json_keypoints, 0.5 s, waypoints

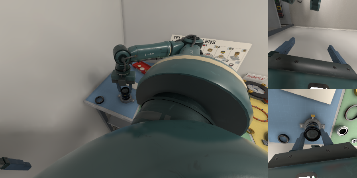R 294 -327 930, 0 0 -100, -90 -44 0, 51. L 347 152 958, 1 1 -100, 0 100 1, 110. Base. Head -58 47. Camera 72 -67 1304, 36 -58 -73, -85 -53 0
{"right": {"points": [294.1, -327.8, 1049.7, 325.8, -312.0, 929.7, 262.0, -342.9, 929.7]}, "left": {"points": [346.2, 151.2, 1078.4, 347.0, 217.4, 959.0, 346.9, 87.4, 957.7]}, "base": [0.0, 0.0, 0.000], "head": [-1.008, 0.821]}

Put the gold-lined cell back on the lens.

{"right": {"points": [294.8, -327.3, 1048.8, 322.4, -338.9, 928.6, 265.4, -316.0, 929.0]}, "left": {"points": [346.4, 151.2, 1078.3, 347.1, 217.4, 958.9, 347.1, 87.4, 957.6]}}
